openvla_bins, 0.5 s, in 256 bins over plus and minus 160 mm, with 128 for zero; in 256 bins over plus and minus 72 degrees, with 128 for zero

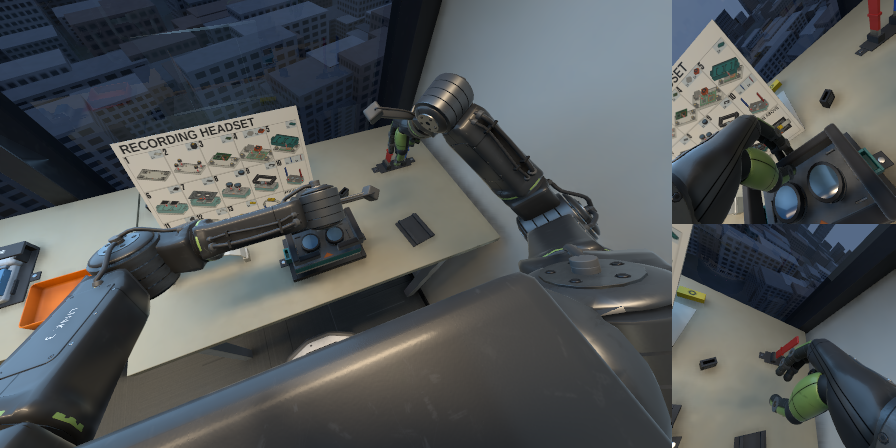R 146 -167 589, 0 53 85, -1 -85 53, 26, tips 15 26 124, 24 68 125, 7 67 125, -10 40 66, -21 39 59. L -45 -11 621, 0 53 85, 34 80 -50, 9, tips 15 -35 124, 23 -59 125, 6 -59 125, -10 -43 56, -22 -41 51. Base. Head -20 58. Camera 622, 0 -53 -85

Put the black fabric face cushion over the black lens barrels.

128 128 128 128 128 128 70 128 128 128 128 128 128 128 128 128 128 128 128 128 128 128 126 134 142 128 128 129 0 128 128 128 128 128 128 128 128 128 128 128 128 128 128 128 128 128 128 128 128
